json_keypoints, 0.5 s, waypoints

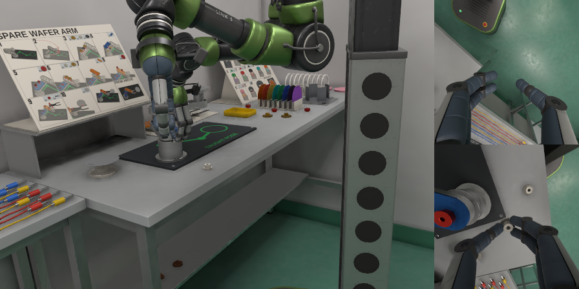R 387 85 99, -1 2 -100, -84 54 2, 10, tips 0 -13 145, 12 14 147, -12 13 147. L 262 461 229, 0 -1 -100, -37 93 -1, 31, tips 0 25 145, 12 -24 146, -12 -24 146. Base. Camera -12 1098 403, 26 -92 -30, -97 -25 -6
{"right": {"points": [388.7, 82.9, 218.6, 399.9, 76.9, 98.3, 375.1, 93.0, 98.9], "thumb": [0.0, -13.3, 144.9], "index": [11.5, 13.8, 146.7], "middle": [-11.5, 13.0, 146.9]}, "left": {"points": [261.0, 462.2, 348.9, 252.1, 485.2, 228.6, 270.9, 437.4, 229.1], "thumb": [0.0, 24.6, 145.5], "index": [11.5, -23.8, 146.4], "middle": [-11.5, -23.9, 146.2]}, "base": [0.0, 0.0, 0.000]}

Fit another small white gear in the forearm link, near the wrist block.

{"right": {"points": [437.2, -104.6, 304.3, 439.3, -107.1, 184.0, 429.2, -89.8, 185.1], "thumb": [0.0, -8.3, 143.3], "index": [11.5, 9.5, 145.1], "middle": [-11.5, 8.5, 144.6]}, "left": {"points": [261.2, 461.9, 349.0, 252.4, 484.8, 228.8, 271.1, 437.3, 229.2], "thumb": [0.0, 24.8, 145.5], "index": [11.5, -24.2, 146.3], "middle": [-11.5, -24.6, 146.1]}, "base": [0.0, 0.1, 0.000]}
